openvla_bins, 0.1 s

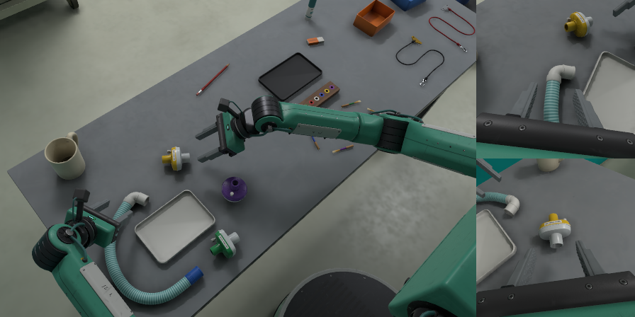R -99 -31 1067, -81 38 44, -13 -86 49, 62. L -301 127 971, 28 -23 93, 90 41 -16, 56. Camera 987, 8 -50 -86

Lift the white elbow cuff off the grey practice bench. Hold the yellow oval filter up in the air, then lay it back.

128 128 128 129 128 128 143 128 128 128 128 128 128 129
